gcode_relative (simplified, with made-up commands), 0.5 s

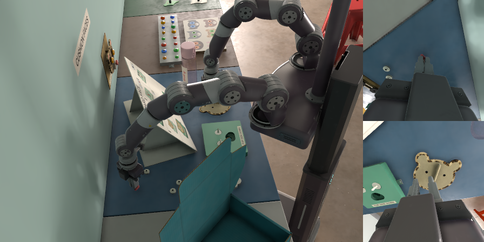R 418 -15 88, 0 0 -100, 57 -82 0, 26. L 434 563 59, 1 1 -100, 100 -4 0, 5. Base. Camera -261 1121 1229, 44 -57 -70, -83 -56 -6

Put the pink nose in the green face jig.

T2 G91 G1 X-67.8 Y-97.9 Z13.5 A-0.2 B-0.1 C-5.5 S0.4
